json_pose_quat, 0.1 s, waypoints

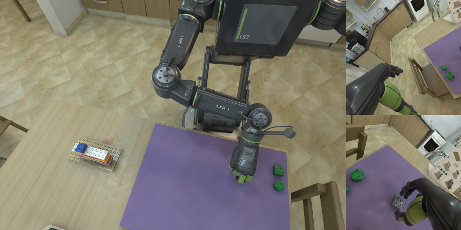R 523 -22 55, -1 -1 -100, 99 -14 0, 39, tips 15 20 125, 24 74 126, 6 74 126, -10 40 66, -21 39 60. L 446 286 305, 0 -1 -100, -100 0 0, 96, tips 15 12 123, 21 -106 124, 4 -106 125, -13 -107 122, -28 -104 102. Base. Camera 746 -232 738, -53 -7 -85, -11 99 -1
{"right": {"position": [0.523, -0.022, 0.055], "rotation": [0.001, 0.756, 0.655, -0.005], "gripper": 0.039, "thumb": [0.015, 0.020, 0.125], "index": [0.024, 0.074, 0.126], "middle": [0.006, 0.074, 0.126], "ring": [-0.010, 0.040, 0.066], "little": [-0.021, 0.039, 0.060]}, "left": {"position": [0.446, 0.286, 0.305], "rotation": [0.002, 0.707, -0.707, 0.001], "gripper": 0.096, "thumb": [0.015, 0.012, 0.123], "index": [0.021, -0.106, 0.124], "middle": [0.004, -0.106, 0.125], "ring": [-0.013, -0.107, 0.122], "little": [-0.028, -0.104, 0.102]}, "base": [0.000, 0.000, 0.000]}

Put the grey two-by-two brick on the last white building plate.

{"right": {"position": [0.523, -0.022, 0.056], "gripper": 0.040, "thumb": [0.015, 0.019, 0.125], "index": [0.024, 0.075, 0.126], "middle": [0.006, 0.073, 0.126]}, "left": {"position": [0.446, 0.287, 0.304], "rotation": [0.000, 0.707, -0.707, -0.001]}, "base": [0.000, 0.001, 0.000]}
